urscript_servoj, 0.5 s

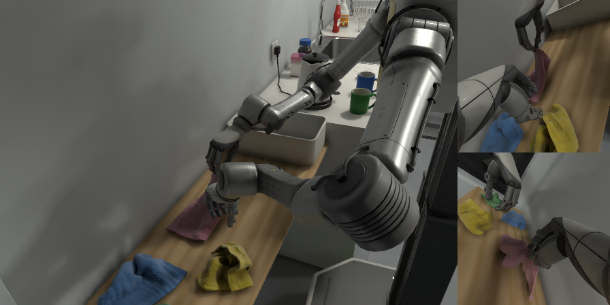R joints 36 13 -65 94 20 -41 19, 558 175 152, 17 26 -95, 44 84 31, 0, tips 19 49 130, 26 65 135, 6 65 136, -11 60 132. L joints 7 77 -48 123 43 -29 18, 461 361 143, 0 0 -100, -77 64 0, 35, tips 14 -25 134, 25 -76 135, 7 -76 135, -11 -76 132. Torso joints 927. Camera 139 1014 818, 35 -77 -54, -92 -38 -6
servoj([0.6264, 0.2328, -1.1284, 1.6347, 0.3555, -0.7087, 0.3342]) # right
rq_move(255) # right
set_thumb([0.019, 0.049, 0.130]) # right
set_index([0.026, 0.065, 0.135]) # right
set_middle([0.006, 0.065, 0.136]) # right
set_ring([-0.011, 0.060, 0.132]) # right
servoj([0.1263, 1.3451, -0.8313, 2.1397, 0.7439, -0.5108, 0.3081]) # left
rq_move(169) # left
set_thumb([0.014, -0.025, 0.134]) # left
set_index([0.025, -0.076, 0.135]) # left
set_middle([0.007, -0.076, 0.135]) # left
set_ring([-0.011, -0.076, 0.132]) # left
set_torso([0.927])

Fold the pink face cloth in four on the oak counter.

servoj([0.5606, 0.2758, -1.0795, 1.7968, 0.2712, -0.8331, 0.4022]) # right
set_thumb([0.021, 0.069, 0.120]) # right
set_index([0.022, 0.046, 0.128]) # right
set_middle([0.006, 0.054, 0.131]) # right
set_ring([-0.011, 0.059, 0.131]) # right
